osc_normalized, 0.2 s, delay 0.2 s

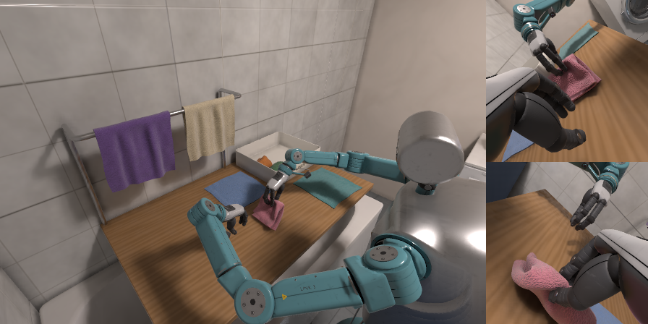R 579 54 83, 1 22 -98, 8 97 22, 9, tips 15 27 126, 21 49 125, 4 53 125. L 570 256 97, 2 -22 -97, -10 97 -22, 30, tips 15 -24 125, 21 -69 126, 4 -69 126. Base. Camera 99 693 762, 61 -60 -51, -71 -71 -1

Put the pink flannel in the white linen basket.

[-0.002, 0.016, 0.131, -0.062, 0.010, -0.106, 1.00, 0.000, 0.000, 0.000, 0.000, 0.000, 0.000, 0.000, 0.000, 0.000, 0.000, 0.000, 0.000, 0.000, 0.000, 0.000, 0.37, 0.000, 0.000, 0.000, 0.000, 0.000, 0.000, 0.000, 0.000, 0.000, 0.000, 0.000, 0.000]
